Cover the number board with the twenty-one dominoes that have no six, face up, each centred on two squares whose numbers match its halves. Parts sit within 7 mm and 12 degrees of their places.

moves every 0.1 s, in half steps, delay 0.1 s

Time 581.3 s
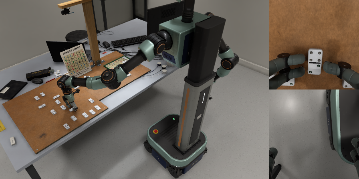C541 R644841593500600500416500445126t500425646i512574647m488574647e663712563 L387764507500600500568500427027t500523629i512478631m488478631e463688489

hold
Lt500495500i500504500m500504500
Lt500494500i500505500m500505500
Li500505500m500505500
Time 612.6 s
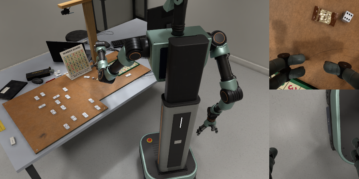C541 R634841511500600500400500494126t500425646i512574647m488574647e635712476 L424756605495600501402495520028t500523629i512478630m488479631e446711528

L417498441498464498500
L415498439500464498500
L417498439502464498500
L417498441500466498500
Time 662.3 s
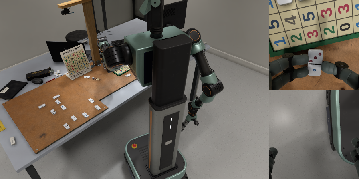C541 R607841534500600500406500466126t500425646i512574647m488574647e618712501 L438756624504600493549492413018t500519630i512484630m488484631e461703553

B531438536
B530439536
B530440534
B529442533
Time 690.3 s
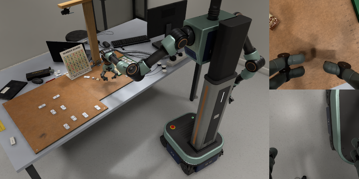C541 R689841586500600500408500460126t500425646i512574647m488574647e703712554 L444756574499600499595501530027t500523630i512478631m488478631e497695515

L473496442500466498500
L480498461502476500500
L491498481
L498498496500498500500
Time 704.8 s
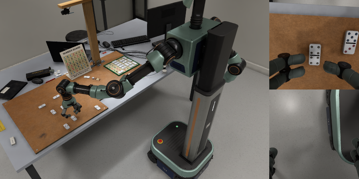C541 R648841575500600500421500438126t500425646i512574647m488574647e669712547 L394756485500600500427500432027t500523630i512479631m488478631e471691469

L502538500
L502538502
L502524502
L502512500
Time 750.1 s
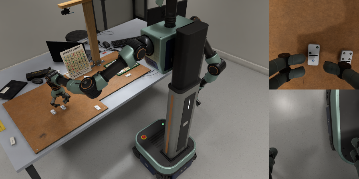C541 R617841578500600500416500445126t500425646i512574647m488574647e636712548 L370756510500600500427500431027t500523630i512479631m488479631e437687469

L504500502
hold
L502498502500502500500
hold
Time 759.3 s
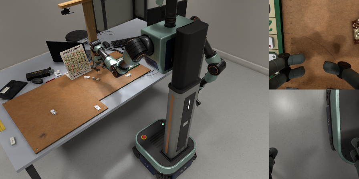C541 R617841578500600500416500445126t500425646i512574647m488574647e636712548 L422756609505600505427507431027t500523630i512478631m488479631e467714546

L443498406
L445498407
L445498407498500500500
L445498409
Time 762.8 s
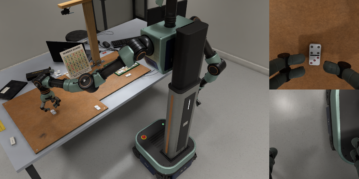C541 R617841578500600500416500445126t500425646i512574647m488574647e636712548 L355756501500600500427500432027t500523630i512478631m488479631e432689483

L502538500500498502500
L502524500
L502512500
L502502500
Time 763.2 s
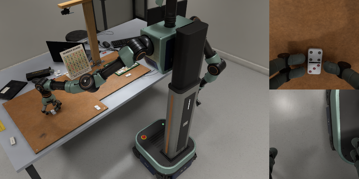C541 R617841578500600500416500445126t500425646i512574647m488574647e636712548 L356764501500600500427500431027t500523630i512478631m488479631e432691485

hold
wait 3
Lt500495500i500506500m500505500
hold
Lt500495500m500505500
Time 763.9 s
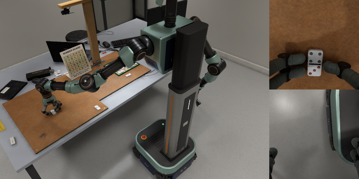C541 R617841578500600500416500445126t500425646i512574647m488574647e636712548 L356764501500600500427500431022t500520630i512481631m488481631e433691485

Li500506500m500505500
Lt500502500i500501500m500501500
Lt500500498i500502499m500501499
Lt500498497i500502498m500502498
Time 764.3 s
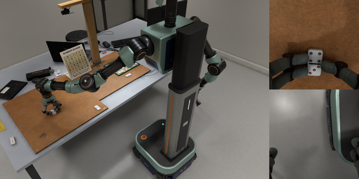C541 R617841578500600500416500445126t500425646i512574647m488574647e636712548 L356764501500600500427500431018t500519630i512484631m488484631e433691485

hold
L502494500t500496499i500503499m500503499
L502486500
L506476508500498500500
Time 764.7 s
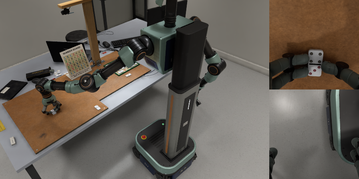C541 R617841578500600500416500445126t500425646i512574647m488574647e636712548 L356763501500600500427500431018t500519630i512485631m488484630e433691484

L515470523500492500500
L528470542502484500500
L540472560502476498500
L550478575502472498500
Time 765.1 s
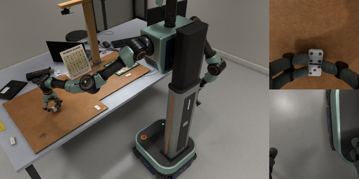C541 R617841578500600500416500445126t500425646i512574647m488574647e636712548 L360758507500600500433500425018t500519630i512485631m488485631e434691480

L555488585502468498500
L557494588502466498500
L555496589502466498500
L555498587502466498500
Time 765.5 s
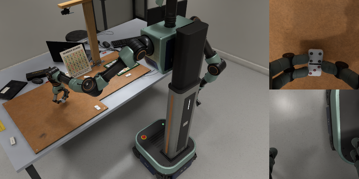C541 R617841578500600500416500445126t500425646i512574647m488574647e636712548 L371756525500600501453501412018t500519630i512485631m488485631e437697482

L557498588502466498500
L557498588502464498500
L557498588502464500500
L555498585502466500500
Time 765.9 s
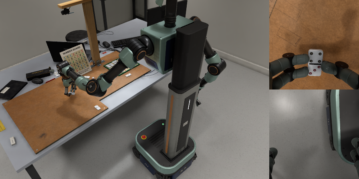C541 R617841578500600500416500445126t500425646i512574647m488574647e636712548 L383756544501600503478503403018t500519630i512485631m488485631e442706491

L555496587504468498500
L557498588502466498500
L557498588502466500500
L557498588502466500500
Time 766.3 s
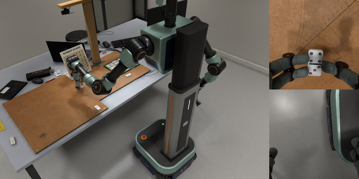C541 R617841578500600500416500445126t500425646i512574647m488574647e636712548 L395756563500600504503504400018t500519630i512485631m488485631e449714506

L555498585502466500500
L557498588502466500500
L557498586502466502500
L557498588502466502500
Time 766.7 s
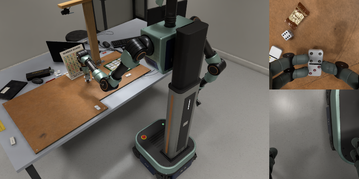C541 R617841578500600500416500445126t500425646i512574647m488574647e636712548 L407756582499600506528506404018t500519630i512485631m488485631e459719523

L557498588502466502500
L553498583502468502500
L550500575502470500500
L542498565502474500500
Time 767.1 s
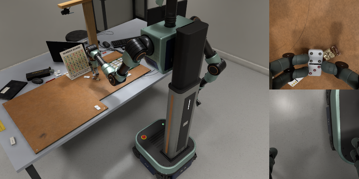C541 R617841578500600500416500445126t500425646i512574647m488574647e636712548 L418756601496600506551507414018t500519630i512485631m488485631e470719540

L529498544502482502500
L518498527502490502500
L508498508
hold
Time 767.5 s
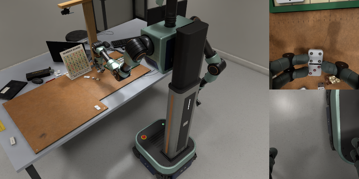C541 R617841578500600500416500445126t500425646i512574647m488574647e636712548 L424756610495600506561508421018t500519630i512485631m488485631e474717545

hold
hold
hold
L500500496
hold
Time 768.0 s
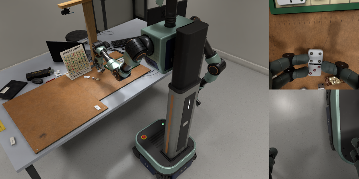C541 R617841578500600500416500445126t500425646i512574647m488574647e636712548 L424756610495600506561508421018t500519630i512485631m488485631e474717545

hold
hold
B499497501
B496489502
B492477505
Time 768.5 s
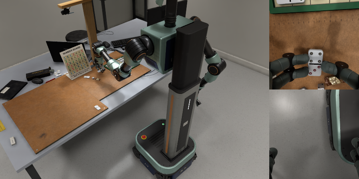C541 R618841578500600500416500445126t500425646i512574647m488574647e637712549 L424756610495600506561508421018t500519630i512485631m488485631e475718545

L506494500500500500500 B489464507
B486454509
B483447511
B481441512
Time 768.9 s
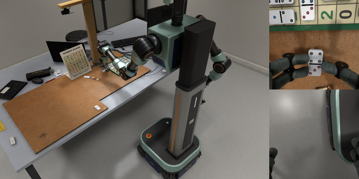C541 R633841586500600500418500443126t500425646i512574647m488574647e655712558 L439756613495600506563508423018t500519630i512485631m488485631e493717550

B481440512
B482441512
B483443512
B485450510
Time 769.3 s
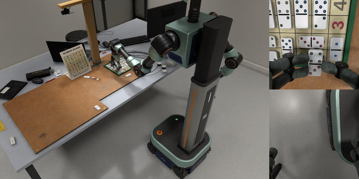C541 R656841598500600500420500440126t500425646i512574647m488574647e679712571 L462756618495600506566508425018t500519630i512485631m488485631e517717558

B486458509
L498500496 B489468507
B493479504
hold
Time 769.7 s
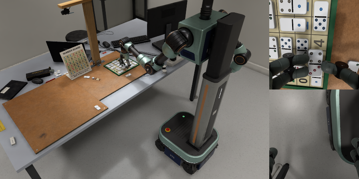C541 R671841607499600500421499438126t500425646i512574647m488574647e693711579 L476756622494600506567508427018t500519630i512485631m488485631e531718562

hold
hold
hold
hold
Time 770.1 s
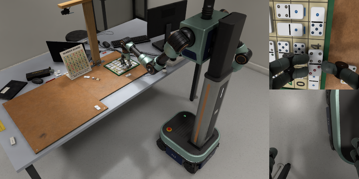C541 R671841607500600500421500438126t500425646i512574647m488574647e693712579 L476756622495600506568508427018t500519630i512485631m488485631e531718562

hold
hold
hold
hold
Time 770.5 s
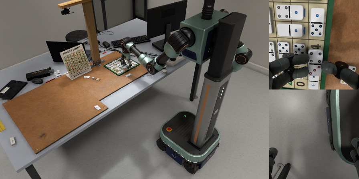C541 R672841607500600500421500438126t500425646i512574647m488574647e693712579 L477756622495600506568508427018t500519630i512485631m488485631e531718562

L502512500
L504524504
L504528502
L500522500
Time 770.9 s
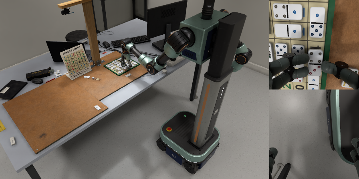C541 R672841607500600500421500438126t500425646i512574647m488574647e693712579 L477759623495600506568508427018t500519630i512485631m488485631e532718562

L500512498
hold
hold
Lt500498499i500501500m500502500
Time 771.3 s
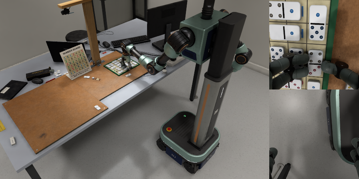C541 R672841607500600500421500438126t500425646i512574647m488574647e693712579 L477762623495600506568508427018t500519630i512485631m488484631e532718562

L500498498t500501500i500501500m500501500
L500496498t500502500i500498500m500498500
L500494498t500503500i500497500m500497500
L500486498t500504500i500494500m500494500
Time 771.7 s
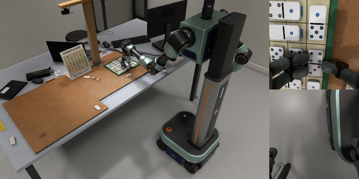C541 R672841607500600500421500438126t500425646i512574647m488574647e693712579 L477762623495600506568508427019t500520630i512484631m488484631e532718562

L500482496500498500500t500502500
L495480484500494500500
L488480467500488500500
L479482445500478500500
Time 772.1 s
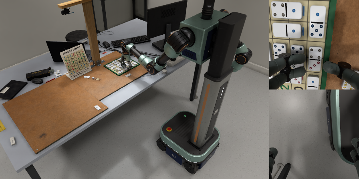C541 R672841607500600500421500438126t500425646i512574647m488574647e693712579 L476758621495600505570508429027t500523630i512479631m488479631e531719560

L470486428500472498500
L465492416498468498500
L463494408498464498500
L463496408500464498500i500500499
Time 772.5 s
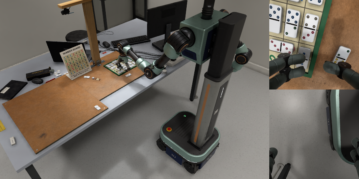C541 R672841607500600500421500438126t500425646i512574647m488574647e693712579 L469756605494600504584507446027t500523630i512479631m488479631e525721546

L463498408500464498500
L463498408498464498500
L464498406498464498500
L463498408500464498500
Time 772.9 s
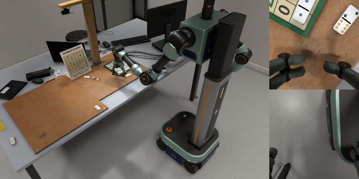C541 R672841607500600500421500438126t500425646i512574647m488574647e693712579 L461756585495600502595505470027t500523630i512479630m488479631e516719527

L461498408500464498500
L461498408500464498500
L463498408500464498500
L464498406500462498500
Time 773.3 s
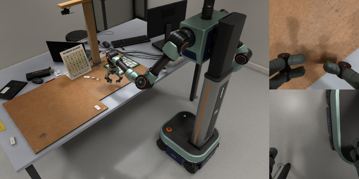C541 R672841607500600500421500438126t500425646i512574647m488574647e693712579 L453756565496600500600504497027t500523630i512479630m488479631e509711507

L463498408500464498500
L463498410500464498500
L463498410500464498500
L463498408500464498500
